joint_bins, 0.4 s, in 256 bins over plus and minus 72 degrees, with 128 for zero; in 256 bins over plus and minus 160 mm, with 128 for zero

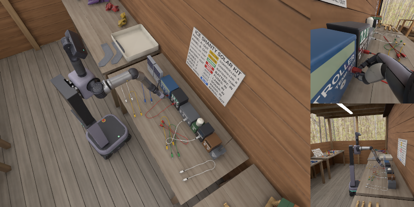R joints 100 13 -4 76 72 41 28, 576 -395 849, 64 -20 -74, -31 -95 0, 4, tips 13 28 104, 14 51 105, 6 38 53, -9 36 47. Torso joints 834. Base. Camera -206 -1005 2340, 37 36 -86, 71 -71 1

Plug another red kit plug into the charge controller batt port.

128 128 128 128 128 128 128 36 129 123 128 128 132 128 128 126 130 128 127 131 128 128 128 128
